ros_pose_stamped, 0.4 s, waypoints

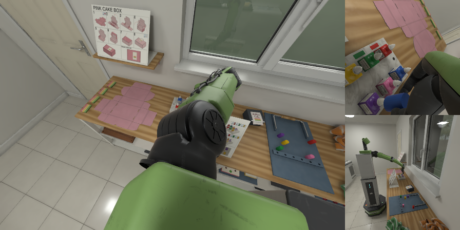R 75 -739 923, 0 -31 -95, 96 25 -8, 11, tips 16 29 124, 15 64 125, 7 45 63, -10 43 56. Base. Head -72 56. Camera 73 -68 1584, 17 -53 -83, -95 -31 0
pose: {position: {x: 0.0754, y: -0.7392, z: 0.9233}, orientation: {x: 0.598, y: 0.786, z: -0.122, w: 0.095}}
gripper: {position: 0.0106}
thumb: {thumb_x: 0.0157, thumb_y: 0.0288, thumb_z: 0.1237}
index: {index_x: 0.0151, index_y: 0.0642, index_z: 0.1252}
middle: {middle_x: 0.0069, middle_y: 0.0445, middle_z: 0.0630}
ring: {ring_x: -0.0103, ring_y: 0.0427, ring_z: 0.0558}
base: {forward: 0.0000, left: 0.0000, turn_left: 0.000}
head: {pan: -1.257, tilt: 0.977}

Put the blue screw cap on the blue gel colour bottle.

pose: {position: {x: 0.0747, y: -0.7390, z: 0.9235}, orientation: {x: 0.599, y: 0.786, z: -0.122, w: 0.096}}
gripper: {position: 0.0000}
thumb: {thumb_x: 0.0167, thumb_y: 0.0402, thumb_z: 0.1204}
index: {index_x: 0.0166, index_y: 0.0536, index_z: 0.1222}
middle: {middle_x: 0.0069, middle_y: 0.0446, middle_z: 0.0629}
ring: {ring_x: -0.0102, ring_y: 0.0427, ring_z: 0.0557}
base: {forward: 0.0909, left: 0.0000, turn_left: 0.000}
